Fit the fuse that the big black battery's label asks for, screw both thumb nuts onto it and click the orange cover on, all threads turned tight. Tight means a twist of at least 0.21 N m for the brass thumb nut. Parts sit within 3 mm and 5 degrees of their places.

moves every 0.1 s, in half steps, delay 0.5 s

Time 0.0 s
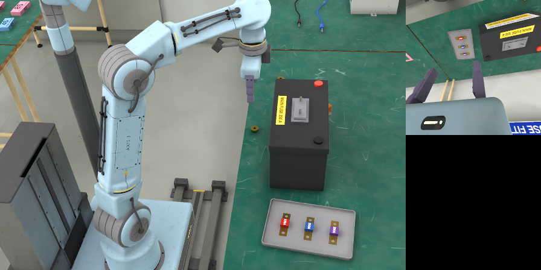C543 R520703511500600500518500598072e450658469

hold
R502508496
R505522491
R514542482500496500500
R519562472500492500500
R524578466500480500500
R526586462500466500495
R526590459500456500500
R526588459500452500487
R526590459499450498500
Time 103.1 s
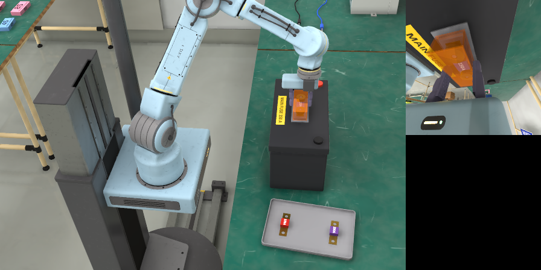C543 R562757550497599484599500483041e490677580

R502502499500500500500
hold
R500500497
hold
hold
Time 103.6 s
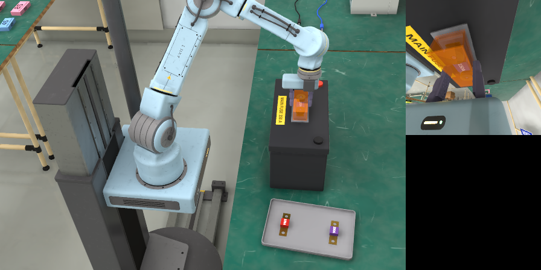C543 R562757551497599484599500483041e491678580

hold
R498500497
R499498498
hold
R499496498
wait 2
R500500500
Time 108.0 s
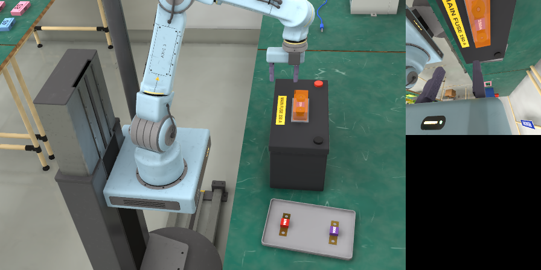C543 R550731548497599484599500483056e472665568

done
